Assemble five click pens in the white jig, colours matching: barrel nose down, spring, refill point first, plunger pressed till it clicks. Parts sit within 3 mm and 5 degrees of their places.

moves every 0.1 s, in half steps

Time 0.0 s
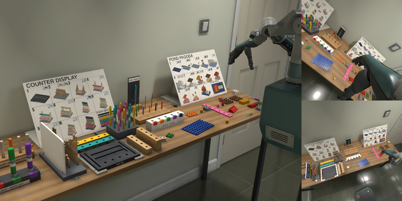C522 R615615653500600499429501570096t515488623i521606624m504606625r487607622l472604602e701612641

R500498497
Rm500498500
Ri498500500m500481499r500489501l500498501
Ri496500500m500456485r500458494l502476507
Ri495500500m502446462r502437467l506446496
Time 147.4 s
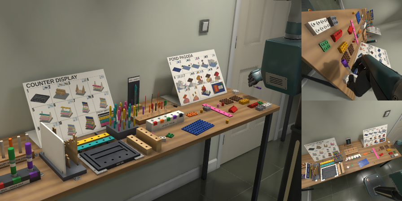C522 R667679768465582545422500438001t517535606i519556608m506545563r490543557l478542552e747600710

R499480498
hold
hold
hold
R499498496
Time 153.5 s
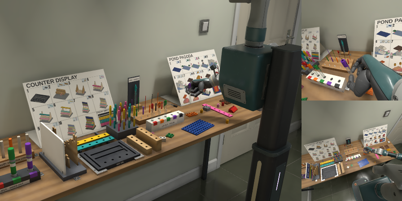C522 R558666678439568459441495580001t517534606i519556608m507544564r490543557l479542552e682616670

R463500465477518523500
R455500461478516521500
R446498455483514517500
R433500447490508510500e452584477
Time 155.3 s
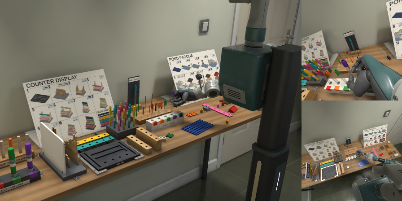C522 R535672660428555458450501587001t517534606i519556608m507544564r490543557l479542552e665649659

R500520497
R500524497
R500524497
R500526497
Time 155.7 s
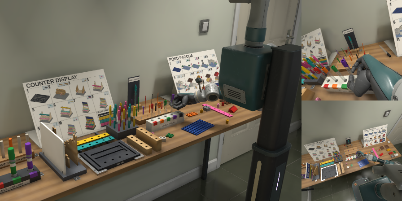C522 R535677660428554458450501587001t517534606i519556608m507544564r490543557l479542552e665651657

R500524497
R498514497
R499504498
hold
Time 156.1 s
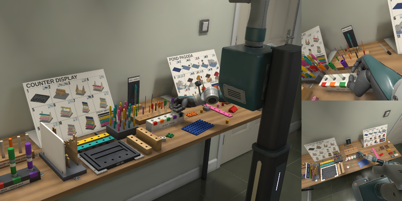C522 R534681660428554458450501587001t517534606i519556608m507544564r490543557l479542552e664652656

hold
hold
hold
Rt500502499i500498499
Rt499500500i500499500
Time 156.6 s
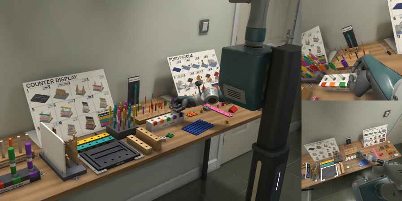C522 R535681660428554458450501587001t517534606i519556608m507544564r490543557l479542552e664652656

Rt500499500i500501500
Rt500498500i500502500
Rt501497500i500503500
Rt500497500i499503500
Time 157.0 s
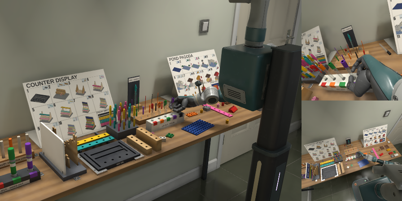C522 R535681660428554458450501587004t517532606i519558608m507544564r490543557l479542552e664652656

Rt500492500i499509500m500499504r500499502l500499501
Rt500495500i499509500m500500506r500498506l500500503
Rm500500506r500499504l500499504
Rm500500505r500500504l500499502
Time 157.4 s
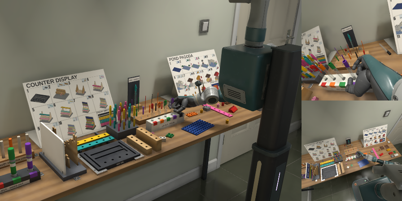C522 R535681660428554458450501587015t517526606i517568608m507544570r490541561l478541555e664652656

R506496501m500500504r500500502l501498504
R517492507r500500502
R526490516r500500502
R526488523l500500502
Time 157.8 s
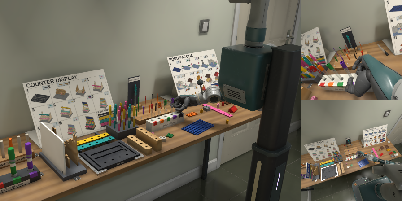C522 R538680663427555458451501587015t517526607i517568608m507544574r490541564l479539558e668649657

R519488533r500499501
R507488549r500499501
R494486568r500499501
R479480585e474444560
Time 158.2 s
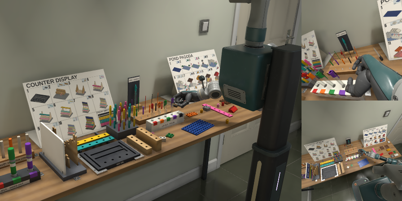C522 R540677674428555458451501587015t517526607i517568608m507544574r490540566l479539560e668642664

R472476596
R468476601
R478474579495506489500t500501500i500499500
R493472539486516470500t500504499i500496499m500500499r500500499l500500499
